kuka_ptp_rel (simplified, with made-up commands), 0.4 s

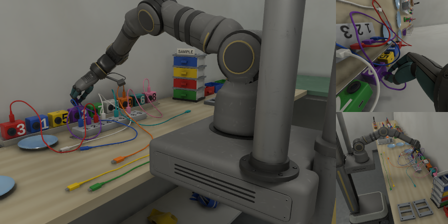R joints -4 63 -27 60 -97 -62 25, 677 14 91, 59 1 -81, -4 100 -2, 2, tips 13 29 105, 13 51 105, 6 37 56. Torso joints 535. Base. Camera -211 587 326, 62 -74 -26, -77 -64 0

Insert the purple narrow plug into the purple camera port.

PTP_REL {A1 0.22, A2 -0.24, A3 0.51, A4 1.07, A5 1.13, A6 0.63, A7 0.00}
GRIP(0.0)
SET_thumb({thumb_x 1.6, thumb_y 3.2, thumb_z -1.5})
SET_index({index_x 1.5, index_y -3.7, index_z -1.9})
SET_middle({middle_x 0.0, middle_y -0.1, middle_z -1.5})
